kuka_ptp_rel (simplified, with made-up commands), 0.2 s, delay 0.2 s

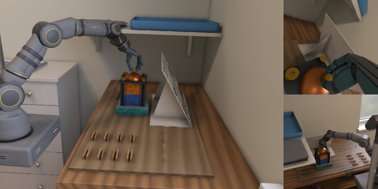R joints -44 33 6 64 -26 51 39, 480 409 1029, 2 1 -100, 94 34 2, 15, tips 12 24 104, 20 51 106, 5 52 106. Torso joints 495. Base. Camera 600 -832 1344, -6 94 -34, 100 7 3

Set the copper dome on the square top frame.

GRIP(18.2)
SET_thumb({thumb_x 0.0, thumb_y -7.0, thumb_z 1.2})
SET_index({index_x 0.3, index_y 5.1, index_z 1.0})
SET_middle({middle_x 0.0, middle_y 5.3, middle_z 1.2})
